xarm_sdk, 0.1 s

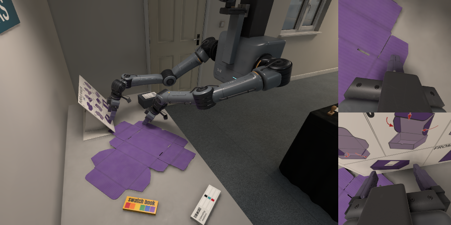R 722 -346 80, 37 -3 -93, -9 -100 0, 94. L 526 -238 20, 43 -36 -83, -65 -76 -1, 0. Base. Camera 825 726 760, -38 -75 -55, -90 44 2
right.set_servo_cartesian([722.4, -346.1, 79.7, -179.9, -21.8, -5.3])
right.set_gripper_position(847)
left.set_servo_cartesian([525.6, -237.5, 20.2, -179.3, -33.9, -40.8])
left.set_gripper_position(0)
base.move(0.0, 0.0, 0.0)

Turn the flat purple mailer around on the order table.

right.set_servo_cartesian([729.7, -345.8, 79.1, -179.9, -21.9, -4.8])
left.set_servo_cartesian([516.9, -233.4, 7.2, -179.5, -32.3, -41.0])
left.set_gripper_position(45)
